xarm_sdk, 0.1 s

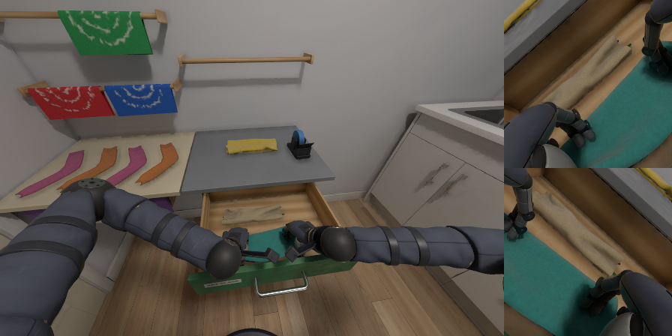R 413 -137 694, -2 5 -100, 95 31 0, 50, tips 15 14 124, 24 80 126, 6 80 125, -10 40 66, -21 39 59. L 390 29 697, -1 -5 -100, -100 4 1, 51, tips 15 -14 125, 24 -79 126, 6 -80 125, -10 -41 66, -22 -39 59. Base. Head 0 39. Camera 136 0 1256, 78 0 -63, 0 -100 0
right.set_servo_cartesian([412.7, -136.6, 694.1, -179.7, -2.9, 107.8])
right.set_gripper_position(446)
right.move_thumb(15.1, 14.4, 124.4)
right.move_index(24.0, 79.8, 125.8)
right.move_middle(6.5, 79.8, 125.4)
right.move_ring(-10.2, 40.0, 66.1)
right.move_little(-21.4, 39.0, 59.5)
left.set_servo_cartesian([389.7, 28.5, 697.0, 179.4, -3.0, -92.2])
left.set_gripper_position(448)
left.move_thumb(14.9, -13.9, 124.6)
left.move_index(23.5, -79.3, 125.7)
left.move_middle(6.0, -79.6, 125.5)
left.move_ring(-9.9, -40.7, 66.1)
left.move_little(-21.5, -39.2, 59.1)
base.move(0.0, 0.0, 0.0)
head.move(0.0, 39.0)

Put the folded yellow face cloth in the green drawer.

right.set_servo_cartesian([409.0, -137.7, 695.1, -178.5, -2.8, 107.7])
right.set_gripper_position(448)
right.move_thumb(14.9, 14.3, 124.9)
right.move_index(23.7, 80.2, 125.8)
right.move_middle(6.5, 80.1, 125.3)
right.move_ring(-10.3, 39.9, 66.0)
right.move_little(-21.2, 39.1, 59.4)
left.set_servo_cartesian([386.4, 27.4, 696.9, 178.5, -3.1, -92.2])
left.set_gripper_position(450)
left.move_thumb(14.9, -13.9, 124.4)
left.move_index(23.4, -79.8, 125.4)
left.move_middle(6.0, -80.2, 125.0)
left.move_ring(-10.1, -40.8, 65.8)
left.move_little(-21.3, -39.2, 59.1)
base.move(-0.1, 0.0, 0.0)
